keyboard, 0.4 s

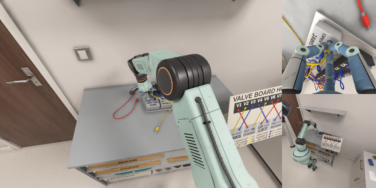R 46 589 513, 27 96 -5, -13 9 99, 5, tips 0 -11 146, 6 3 144, -11 8 147. Base. Camera 1523, 0 73 68, 100 0 0

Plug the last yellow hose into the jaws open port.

> a1 f10 z13 middle 0 -1 -1
